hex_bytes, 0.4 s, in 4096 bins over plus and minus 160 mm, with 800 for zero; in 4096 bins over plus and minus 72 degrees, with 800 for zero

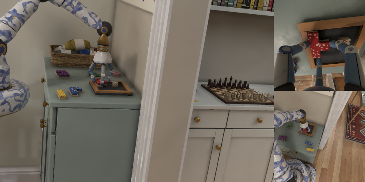R -114 500 1756, 3 100 -2, 94 -4 -34, 61, tips 0 -39 146, 35 19 146, -33 18 147. Base. Camera 541, 3 29 96, 99 -12 0

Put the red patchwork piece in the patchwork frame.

80D7FC80C800800800AC68007E080883782C80D7E680E805800800800
